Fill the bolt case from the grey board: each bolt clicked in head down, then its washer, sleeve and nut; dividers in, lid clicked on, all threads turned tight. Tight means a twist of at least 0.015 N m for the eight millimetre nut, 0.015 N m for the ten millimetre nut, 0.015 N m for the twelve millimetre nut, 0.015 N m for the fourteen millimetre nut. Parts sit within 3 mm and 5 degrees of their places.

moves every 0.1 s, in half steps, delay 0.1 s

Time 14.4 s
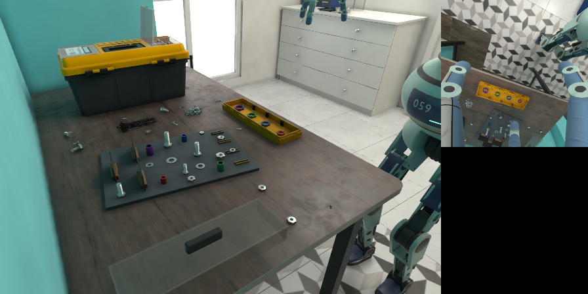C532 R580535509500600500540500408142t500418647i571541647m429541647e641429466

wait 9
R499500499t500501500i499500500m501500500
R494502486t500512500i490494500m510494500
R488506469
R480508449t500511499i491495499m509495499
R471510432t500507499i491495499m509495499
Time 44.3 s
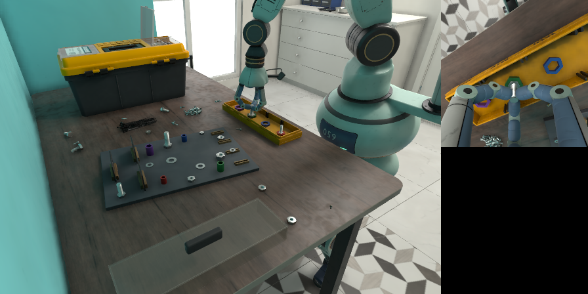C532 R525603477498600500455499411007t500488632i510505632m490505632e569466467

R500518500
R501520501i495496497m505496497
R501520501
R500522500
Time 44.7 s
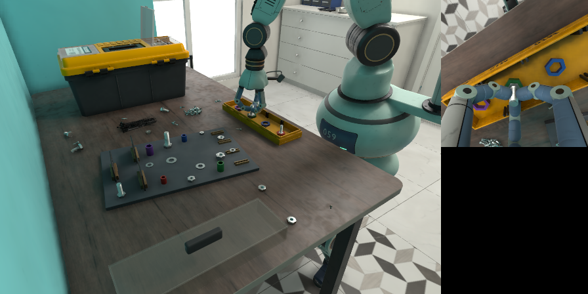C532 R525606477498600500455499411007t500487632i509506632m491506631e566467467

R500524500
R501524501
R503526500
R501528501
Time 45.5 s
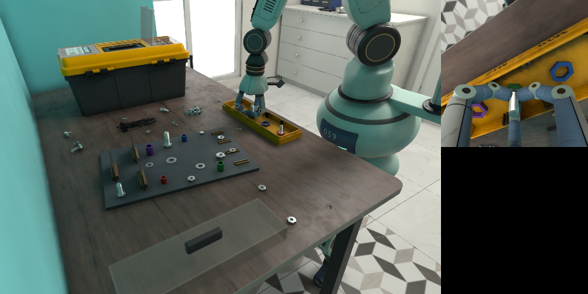C532 R524609477497600500454499411007t500487630i510506630m491505630e563469467

R501524499
R500512500
R500502500
R500494500
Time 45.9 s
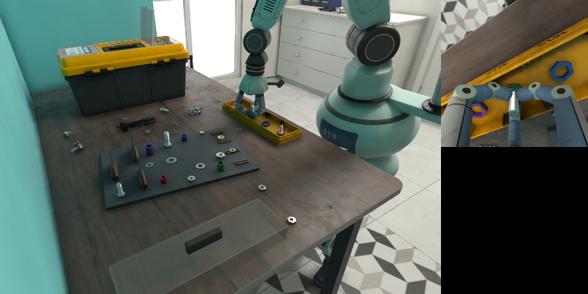C532 R525609477497600500454499411007t500487631i510506631m491505631e564469467

R501494501i494496497m505497497
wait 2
Ri495497497m504497497
Rt500501499i498499499m501499499
Rt500499500i501500500m499500500
Rt500496500i503501500m497501500
Rt500495500i505502500m496502500
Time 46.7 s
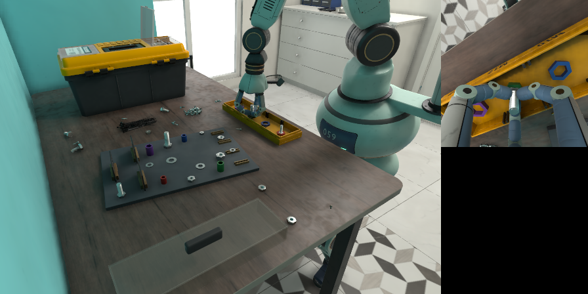C532 R525608477498600500454499411009t500486632i510507633m490507633e564468467

Rt500493500i508503499m492504499
Rt500495500i506503500m494503500
Rt500495501m493504501
Rt500495502i501500500
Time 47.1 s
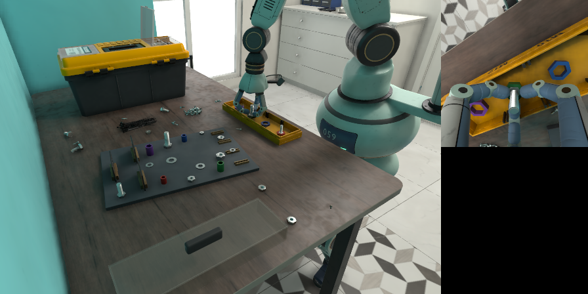C532 R525608477498600500455499411019t500483631i517510632m486507631e564468467

R500502500t500494502m493505502
R500498500t500494503m493505503
R500484500t500493503m493506504
R499466499t500494503m494506504
R490442493t500499501m499501501
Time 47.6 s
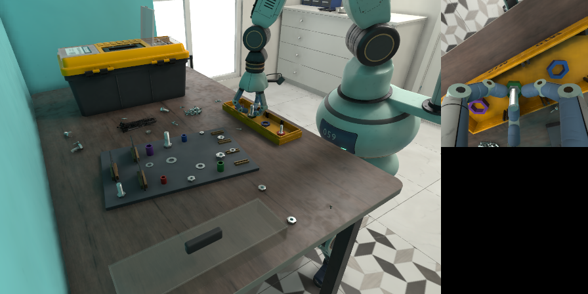C532 R525606477498600500455499411028t500477633i518510632m480512633e568466467

R479430485500502500500t500503499m503498499
R453442465
R427466445499502499500t500503499
R413486434500502497500
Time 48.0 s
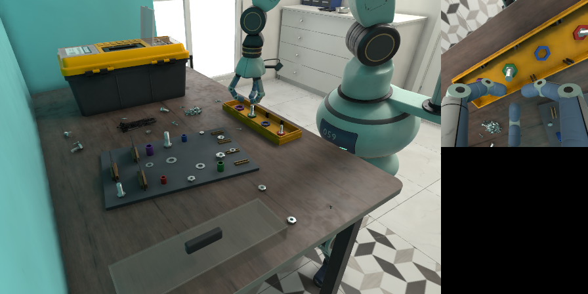C532 R517593471498600500454499411026t500479633i518510632m482511633e573464465

R410496432
R413500431500502500500
R415500433499504501500
R413502434
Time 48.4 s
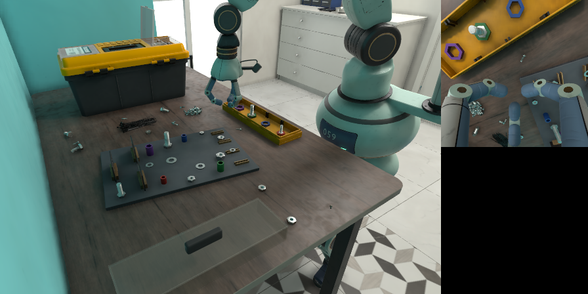C532 R498591457499600501452500412025t500480633i518510632m482511633e561471460

R412502433500502500500
R412502433500502500500
R413500434499502501500
R419502437499502501500
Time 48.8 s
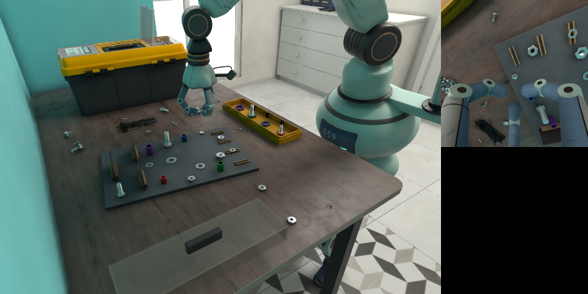C532 R479592442500600501450501413025t500480633i518510632m482511633e549482454

R425504443499502501500
R436506451499502501500
R449508461499502501500
R464512473
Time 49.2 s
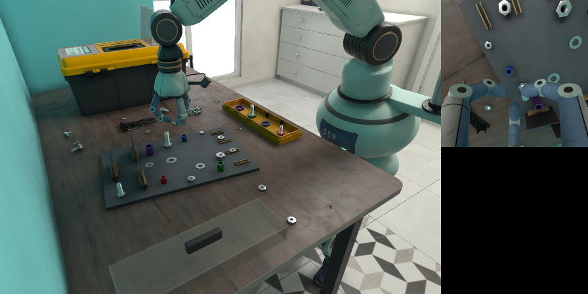C532 R464592430500600501449501414025t500480633i518510632m482511633e539495450

R480514483
R491508492
R499502499500500500500
hold
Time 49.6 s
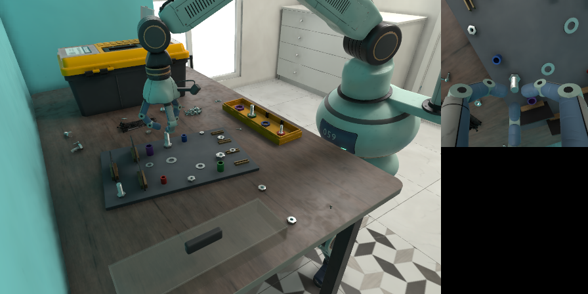C532 R460594427500600500449500414025t500480633i518510632m482511633e537499449

hold
R500514500
R500528500
R500532500
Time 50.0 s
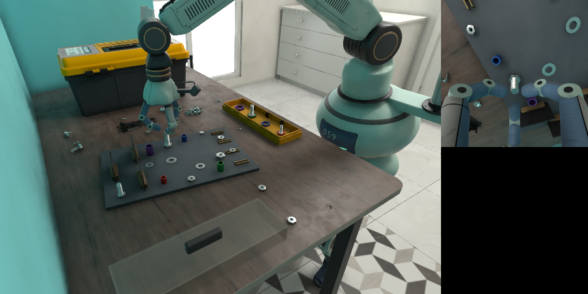C532 R460597427500600500449500414025t500480633i518510632m482511633e537500448

R500524500
R500512500
R500504500
hold
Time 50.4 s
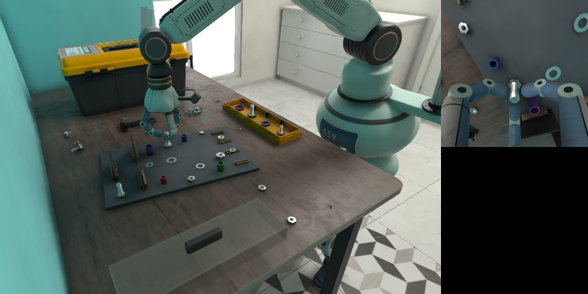C532 R460601427500600500449500414025t500480633i518510632m482511633e536501448

hold
Rt500504500i496498500m505497500
R500500500500502500500
Rt500504500i496498500
Rt500504500i496498500m505497500
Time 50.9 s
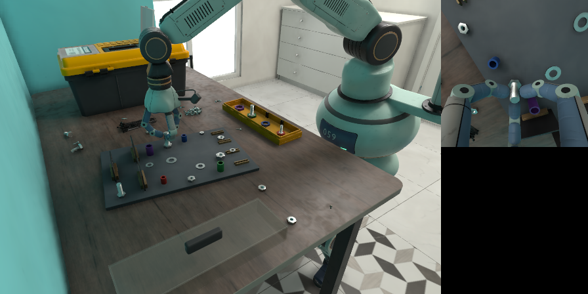C532 R460601427500600500448500415017t500483633i515508632m486508633e536501448

Rt500504500i496498500m505497500
Rt500504500i496498500
Rt500500499i499500500m501499499
Rt500501498i497498497m504498496
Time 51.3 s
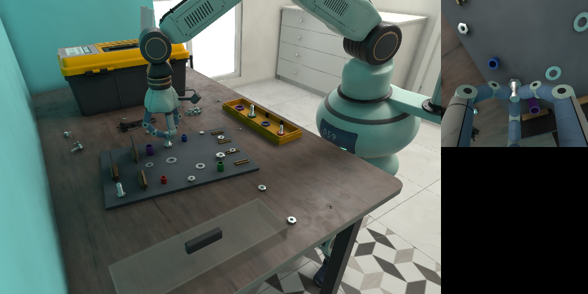C532 R460601427500600500448500415011t500487633i512507633m489507634e536501448

R500500500t500503496i494497495m506496494
Rt500504497i494496495m507496495
hold
Ri495497497m506497497
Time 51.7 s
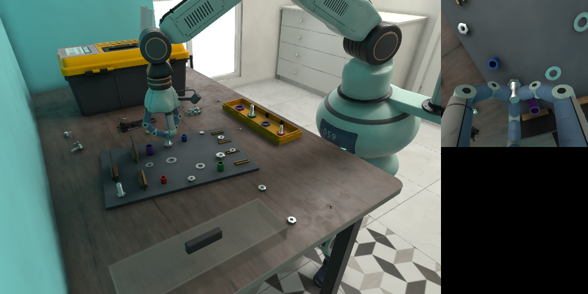C532 R460601427500600500448500415009t500487631i511506632m490506632e536501448

hold
hold
R500488500
R500472500
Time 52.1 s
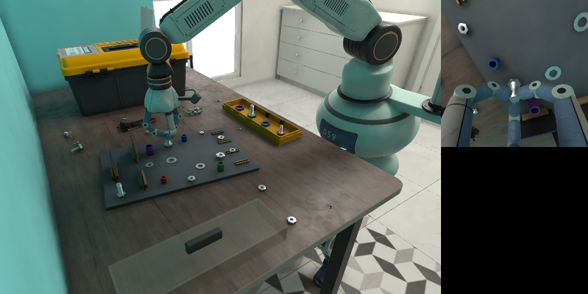C532 R460600427500600500448500415009t500487632i511506632m490506632e536501448

R501452501
R504438507500498500500
R524438529
R547452555500498500500
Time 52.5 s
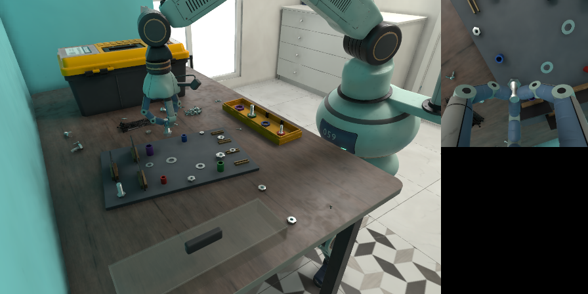C532 R462588430500600500449500414009t500487632i511506632m490506632e541493450

R559470572
R564486577500498500500
R566496579500498500500
R566498579500496500500
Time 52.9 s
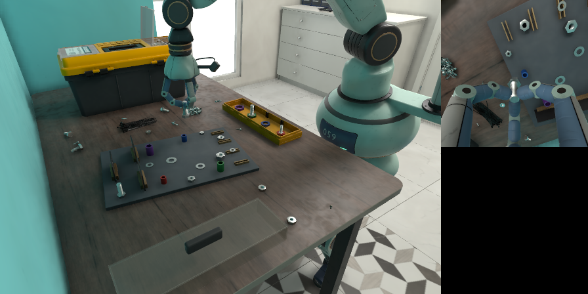C532 R474584444499600500450499413009t500487632i511506632m490506632e549482456

R566498579
R567498580500498497500
R567500580500498497500
R566500579500498500500
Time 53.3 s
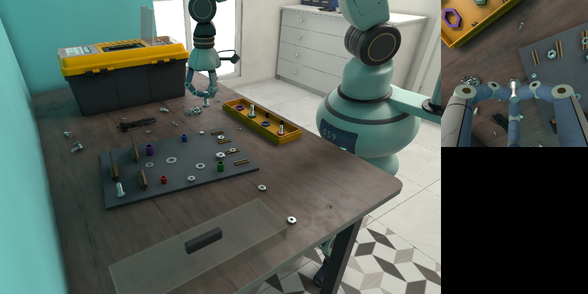C532 R489584461499600499452499412009t500487632i511506632m490506632e559472462

R564498577
R564500577501498499500
R566504579501496499500
R564510577
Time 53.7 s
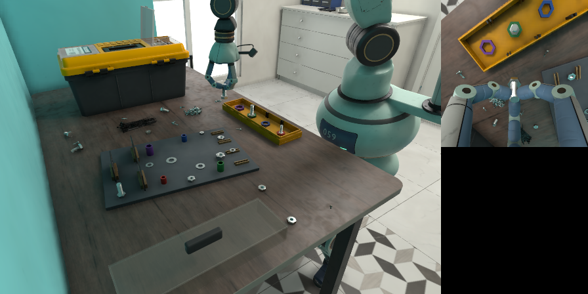C532 R503584479498600499453498412009t500487632i511506632m490506632e568466467

R556522566501498499500
R546534553
R527544532501498499500
R510548513
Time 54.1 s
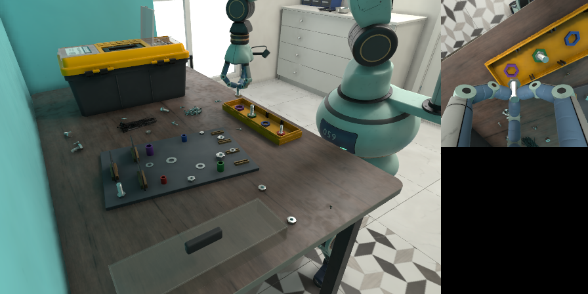C532 R514590492499600499455498411009t500487632i511506632m490506632e571464471

R501540501
R500528500
hold
R501504499
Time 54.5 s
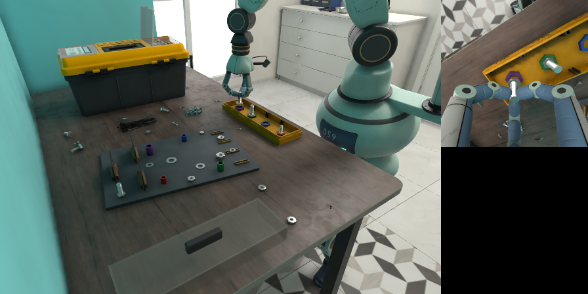C532 R515598493499600499455499411009t500487632i511506632m490506632e566467473

hold
hold
R501502499497500514500
R506504500496500527500
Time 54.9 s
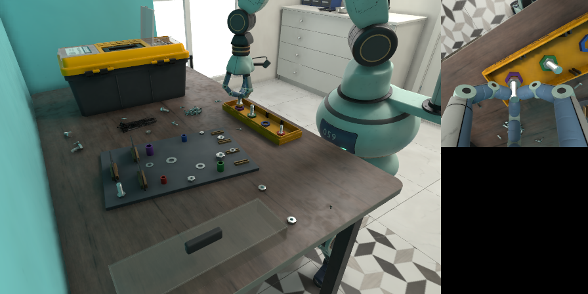C532 R515599492495600498455496411009t500487632i511506632m490506632e566467473

R509504503499502521500
R503504503
R499504501
R500504500
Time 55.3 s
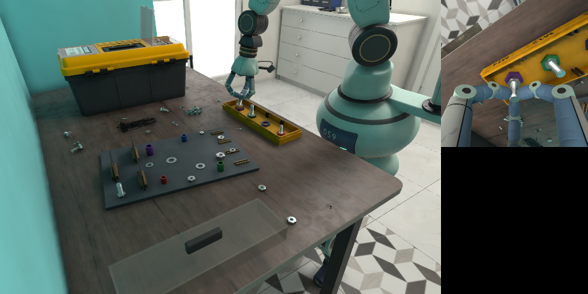C532 R515599493486599498455491411009t500487632i511506632m490506632e568466473

hold
hold
R499502499500498494500
R496504499500498489500
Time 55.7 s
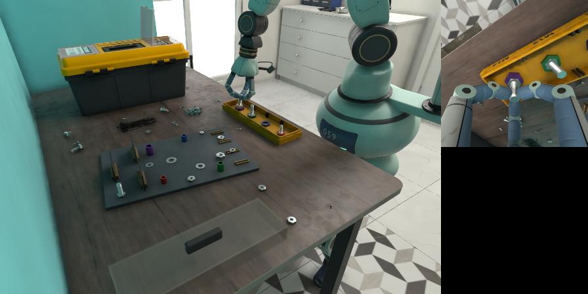C532 R516600493486599498455492411009t500487632i511506632m490506632e568466473

R493508499501500484500
R492510500503502483500
R496508501500500489500
hold
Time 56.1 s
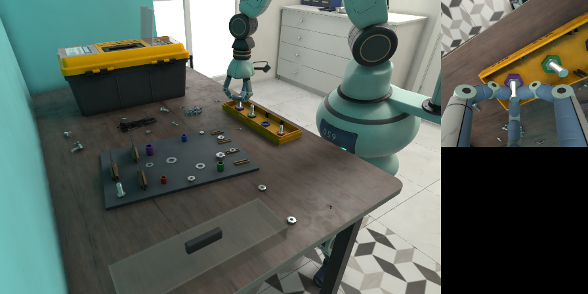C532 R515602492497600499455498411009t500487631i511506632m490506632e564468473

R500502500500500500500
hold
hold
R500510500
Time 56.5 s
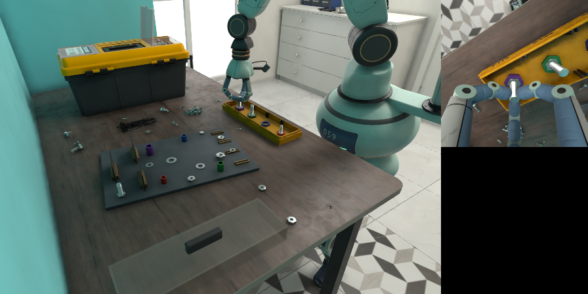C532 R515602493498600498455498411009t500487631i511506632m490506632e563469474

R500518500t500503499i494496496m505496496
R500522500
R500524500
R501524499m504498498
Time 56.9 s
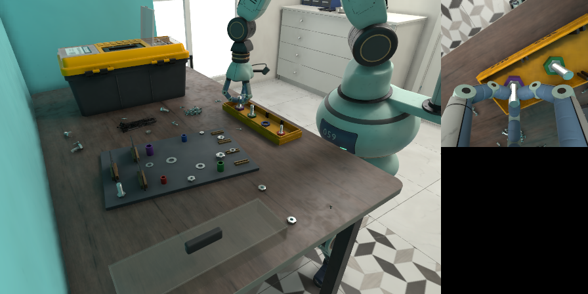C532 R514604493498600498455498411009t500486632i511506631m491505631e561470474

R503524500
R501524501
R500526500
R500526500
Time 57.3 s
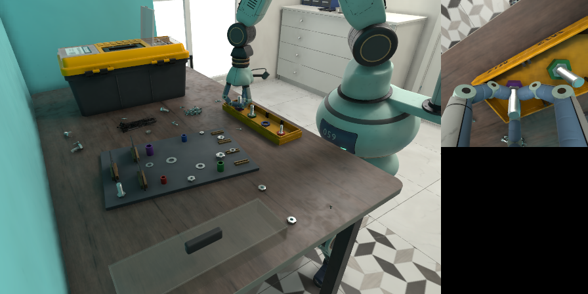C532 R515608493498600498455498411009t500486631i511507631m491506631e558472475

R500528500t500504499i495497498m504497498
R500532500
R500534500
hold
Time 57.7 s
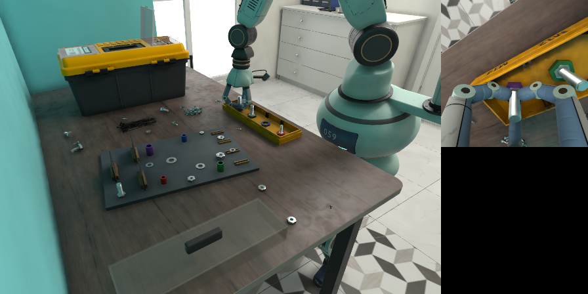C532 R515609493497600499455497411009t500487630i511507630m491506630e557472475

hold
R500524500
R500514500
R500502500
R500494500
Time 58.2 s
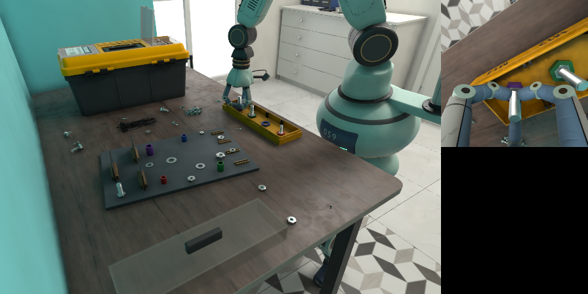C532 R515609493497600499455497411009t500487630i511507631m491506631e558472475

R500494500
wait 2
Rt500502499i497498498m502498498
Rt500500499i499500500m501500500
Rt500498500i502501500m498501500
Rt500496500i504502500m496502500
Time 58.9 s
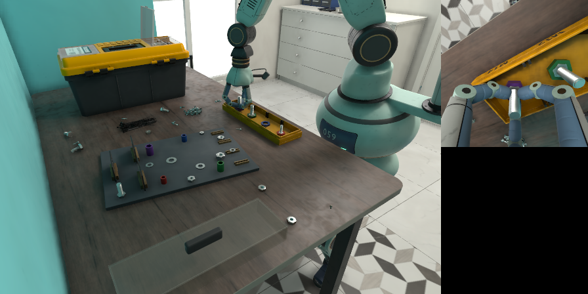C532 R515608493498600498455498411010t500486632i511508633m491507632e558472475

Rt500494500i506503499m492504499
Ri505502500
Rm492503501
Rt500497501m493504502
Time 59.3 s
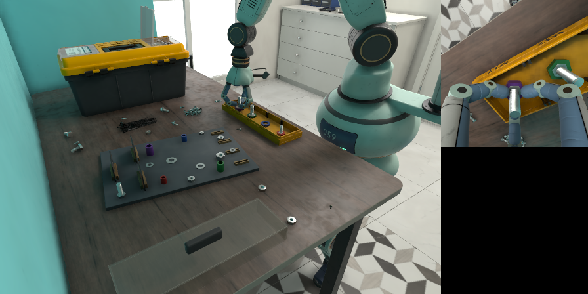C532 R515608493498600498455497411020t500482631i517510632m486508630e558472475

R500494500t500497502m493504503
R500478500t500496502m493504503
R500458494500504500500t500498501m497502502
R498438484501510499500t500501500m502499500
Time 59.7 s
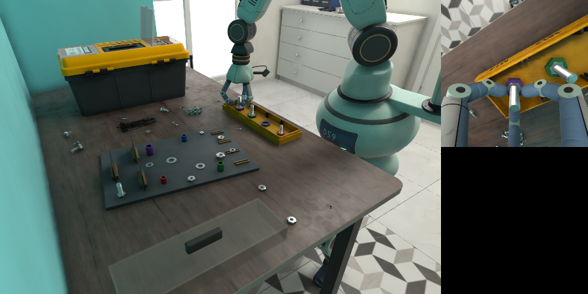C532 R515603492498600498454497411028t500479633i517510632m479512633e562469474

R494440460501518499500
R491458429499522499500
R489476405499524499500m502499500
R488490398500526500500
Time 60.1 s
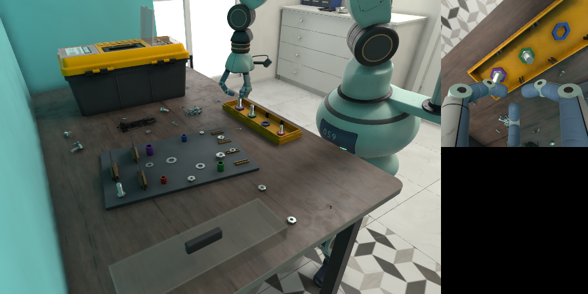C532 R513593481498600499442498418025t500480633i517510632m482510633e569465469

R489498400500526500500
R488500398499526499500
R489500397499526499500
R489500397499528499500
